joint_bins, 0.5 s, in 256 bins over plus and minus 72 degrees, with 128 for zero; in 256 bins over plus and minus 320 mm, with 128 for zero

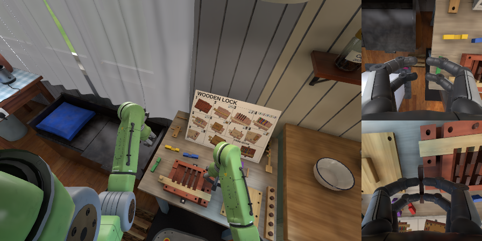R joints -21 -1 5 106 123 142 67, 401 -76 889, 0 -2 -100, 19 98 -2, 4, tips 18 -11 130, 18 10 130, -18 10 130, -18 -11 130. L joints 14 -24 67 64 41 -120 110, 487 298 960, 16 4 -99, -11 -99 -6, 15, tips 18 15 131, 18 -16 130, -18 -16 131, -18 16 131. Torso joints 820. Base. Camera 106 18 1660, 61 15 -78, 24 -97 0

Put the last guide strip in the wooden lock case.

96 160 124 91 116 134 148 0 128 128 128 128 128 128 128 128 128 128 128 128 128 128 128 128 128 128 128 30 128 128 128 128 128 128 128 128 128 128 128 128 128 128 128 128
